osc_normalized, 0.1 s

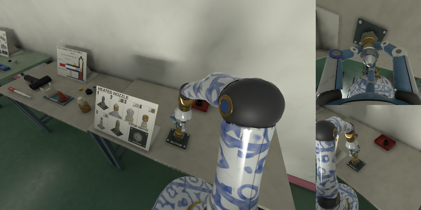R 468 126 148, 1 1 -100, -37 -93 -1, 39, tips 0 -26 145, 29 6 146, -16 22 145. Base. Camera 19 167 752, 69 14 -71, 20 -98 0

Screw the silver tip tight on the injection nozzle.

[-0.001, -0.001, 0.003, 0.000, 0.000, 0.000, 0.64, -0.003, -0.079, 0.035, 0.131, 0.025, 0.066, -0.072, 0.103, 0.066, 0.000, 0.000, 0.000]
